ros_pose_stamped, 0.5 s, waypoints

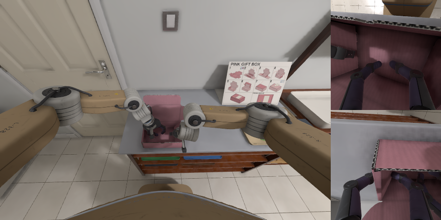R 410 -76 33, 45 4 -89, -3 100 2, 26, tips 0 -24 145, 0 19 145. L 419 37 22, 6 -30 -95, -19 93 -31, 17, tips 0 16 145, 0 -17 147. Base. Head 0 49. Camera 95 0 606, 66 0 -75, 0 -100 0
right_pose: {position: {x: 0.4104, y: -0.0763, z: 0.0328}, orientation: {x: -0.012, y: 0.973, z: 0.015, w: 0.230}}
right_gripper: {position: 0.0263}
right_thumb: {thumb_x: 0.0000, thumb_y: -0.0241, thumb_z: 0.1449}
right_index: {index_x: 0.0000, index_y: 0.0188, index_z: 0.1447}
left_pose: {position: {x: 0.4195, y: 0.0368, z: 0.0223}, orientation: {x: -0.101, y: 0.983, z: -0.154, w: 0.016}}
left_gripper: {position: 0.0168}
left_thumb: {thumb_x: 0.0000, thumb_y: 0.0161, thumb_z: 0.1451}
left_index: {index_x: 0.0000, index_y: -0.0173, index_z: 0.1466}
base: {forward: 0.0000, left: 0.0000, turn_left: 0.000}
head: {pan: 0.002, tilt: 0.850}

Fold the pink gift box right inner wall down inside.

right_pose: {position: {x: 0.4097, y: -0.0777, z: 0.0197}, orientation: {x: -0.011, y: 0.974, z: 0.002, w: 0.225}}
right_gripper: {position: 0.0113}
right_thumb: {thumb_x: 0.0000, thumb_y: -0.0132, thumb_z: 0.1424}
right_index: {index_x: 0.0000, index_y: 0.0100, index_z: 0.1424}
left_pose: {position: {x: 0.4179, y: 0.0383, z: 0.0142}, orientation: {x: -0.102, y: 0.983, z: -0.155, w: 0.014}}
left_gripper: {position: 0.0328}
left_thumb: {thumb_x: 0.0000, thumb_y: 0.0329, thumb_z: 0.1500}
left_index: {index_x: 0.0000, index_y: -0.0170, index_z: 0.1466}
